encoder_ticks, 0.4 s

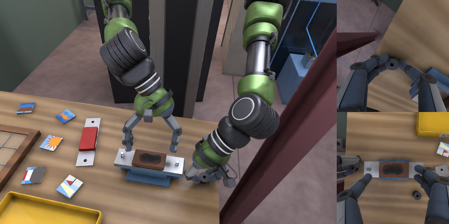R joints -8 -11 100 35 -62 87, 481 -125 107, 40 -9 -91, -12 -99 4, 93, tips 0 -56 145, 12 54 147, -12 55 147. L joints -18 16 57 41 -57 103, 531 14 20, 0 0 -100, 24 -97 0, 20, tips 0 19 145, 12 -17 146, -12 -19 146. Torso joints 841. Base. Camera 788 -119 558, -68 7 -73, 7 100 4
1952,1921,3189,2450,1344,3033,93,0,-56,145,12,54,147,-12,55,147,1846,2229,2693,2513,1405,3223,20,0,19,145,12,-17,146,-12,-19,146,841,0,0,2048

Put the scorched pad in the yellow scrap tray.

1962,1955,3102,2469,1378,2983,93,0,-55,145,12,55,147,-12,55,147,1846,2228,2695,2513,1404,3224,5,0,9,141,12,-9,143,-12,-9,143,841,0,0,2048
